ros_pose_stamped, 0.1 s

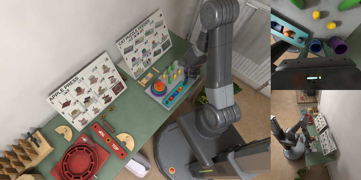R 387 -93 45, 0 0 -100, 86 -52 0, 49. Base. Camera -38 448 1068, 43 -15 -89, -39 -92 -3
pose: {position: {x: 0.3869, y: -0.0926, z: 0.0451}, orientation: {x: -0.870, y: -0.492, z: -0.002, w: 0.000}}
gripper: {position: 0.0494}
base: {forward: 0.0000, left: 0.0000, turn_left: 0.000}

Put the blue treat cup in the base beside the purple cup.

pose: {position: {x: 0.3865, y: -0.0931, z: 0.0654}, orientation: {x: -0.870, y: -0.492, z: -0.001, w: 0.000}}
